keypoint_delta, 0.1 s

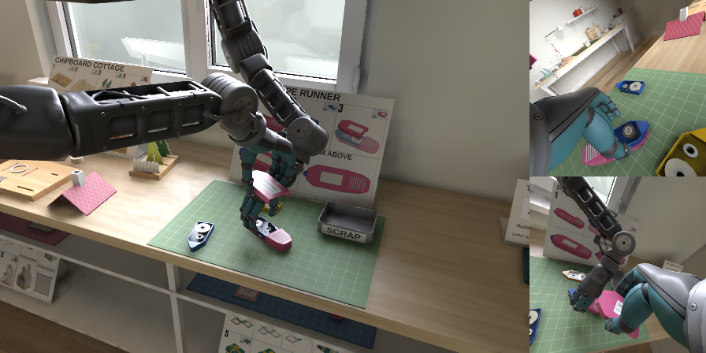R 5 388 686, -6 99 8, 76 -1 65, 45, tips 15 14 125, 21 74 125, 4 74 125, -12 73 121. L -1 550 793, -7 99 7, 76 1 65, 56, tips 15 -11 125, 21 -82 125, 4 -82 125, -12 -83 122. Base. Camera 593, 1 48 88, 100 -2 0

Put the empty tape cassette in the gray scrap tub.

R500500500511500510489501490t500524496i500487497m500494498r500496499 L500506499498499497506501506t500494500i500505500m500505500r500505500 B500500500
